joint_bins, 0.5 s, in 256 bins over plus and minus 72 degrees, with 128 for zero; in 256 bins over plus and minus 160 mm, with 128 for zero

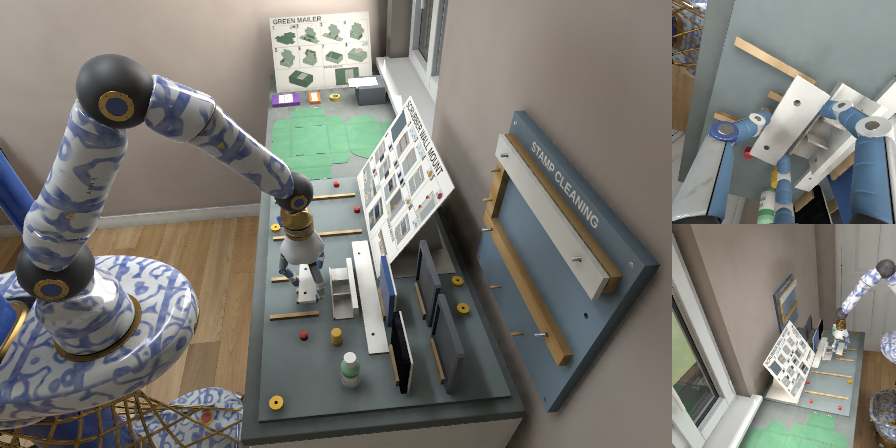R joints -13 30 2 114 -1 35 18, 468 109 73, 1 1 -100, 100 -4 1, 68, tips 0 -25 151, 44 25 147, -44 25 146. Torso joints 591. Base. Camera 514 -517 801, 3 74 -67, 100 -8 -4

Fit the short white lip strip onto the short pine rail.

121 110 119 137 129 111 150 96 128 128 128 128 128 128 128 128 128 128 128 128 128
